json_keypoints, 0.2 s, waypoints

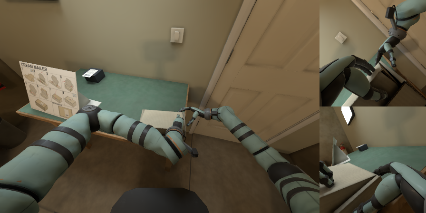R 503 -133 66, -36 83 -42, 92 39 0, 81, tips 13 -11 103, 18 83 106, 3 90 105. L 417 -89 105, 35 -9 -93, -90 23 -36, 51, tips 13 -9 106, 18 -73 106, 4 -72 105. Base. Head 0 40. Camera 150 -1 555, 67 0 -74, 0 -100 0
{"right": {"points": [545.9, -233.1, 116.9, 456.9, -153.1, 65.9, 549.3, -113.4, 66.1], "thumb": [13.2, -10.5, 102.9], "index": [17.6, 82.7, 105.8], "middle": [3.4, 89.5, 104.9]}, "left": {"points": [375.6, -79.0, 217.5, 385.2, -81.2, 92.8, 449.3, -97.6, 118.1], "thumb": [12.7, -9.2, 105.6], "index": [17.7, -73.0, 105.9], "middle": [3.5, -72.4, 105.3]}, "base": [0.0, 0.0, 0.000], "head": [0.000, 0.699]}

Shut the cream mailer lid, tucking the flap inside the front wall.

{"right": {"points": [545.6, -231.9, 116.5, 456.2, -152.7, 65.4, 547.2, -112.3, 65.7], "thumb": [13.2, -11.5, 102.7], "index": [18.0, 73.5, 106.8], "middle": [3.4, 89.4, 105.0]}, "left": {"points": [386.5, -84.6, 208.9, 375.1, -81.0, 85.8, 432.6, -96.2, 94.7], "thumb": [12.6, -9.8, 104.7], "index": [17.7, -73.7, 106.2], "middle": [3.6, -69.7, 105.2]}, "base": [0.0, -0.6, 0.000], "head": [-0.013, 0.698]}
